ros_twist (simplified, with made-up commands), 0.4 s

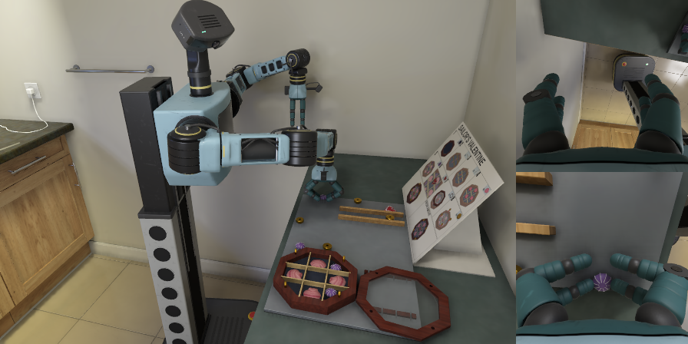R 411 87 5, -2 -24 -97, -100 8 0, 19, tips 19 -19 107, 19 17 107, -19 18 107, -19 -18 107. L 322 360 221, 0 0 -100, 0 -100 0, 112, tips 19 66 131, 19 -66 131, -19 -66 131, -19 66 131. Base. Camera 330 -999 662, -11 89 -44, 99 11 -4

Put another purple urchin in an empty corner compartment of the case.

right_twist: {linear: {x: 0.001, y: 0.000, z: 0.018}, angular: {x: 0.00, y: 0.00, z: 0.00}}
right_gripper: {position: 0.016}
right_thumb: {thumb_x: 0.000, thumb_y: 0.003, thumb_z: 0.001}
right_index: {index_x: 0.000, index_y: 0.000, index_z: 0.000}
right_middle: {middle_x: 0.000, middle_y: -0.003, middle_z: 0.001}
right_ring: {ring_x: 0.000, ring_y: 0.003, ring_z: 0.001}
left_twist: {linear: {x: 0.000, y: 0.000, z: 0.000}, angular: {x: 0.00, y: 0.00, z: 0.00}}
left_gripper: {position: 0.112}
left_thumb: {thumb_x: 0.000, thumb_y: 0.000, thumb_z: 0.000}
left_index: {index_x: 0.000, index_y: 0.000, index_z: 0.000}
left_middle: {middle_x: 0.000, middle_y: 0.000, middle_z: 0.000}
left_ring: {ring_x: 0.000, ring_y: 0.000, ring_z: 0.000}
cmd_vel: {linear: {x: 0.000, y: 0.000}, angular: {z: 0.000}}
